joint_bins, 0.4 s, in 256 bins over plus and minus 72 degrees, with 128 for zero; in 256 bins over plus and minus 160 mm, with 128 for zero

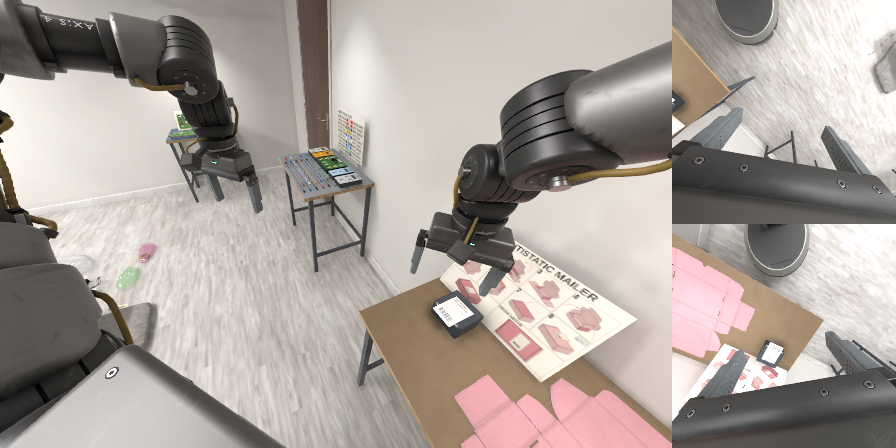R joints 142 -1 -132 109 -35 38 -161, 455 -43 467, 0 0 -100, 0 100 0, 110. L joints -24 134 30 110 -72 36 137, 440 437 513, 0 0 -100, 0 100 0, 110. Torso joints 897. Base. Head 25 39. Camera 128 36 805, 71 32 -63, 42 -91 0

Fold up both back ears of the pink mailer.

128 128 128 128 128 128 128 255 128 128 128 128 128 128 128 255 128 128 128 103 128 128
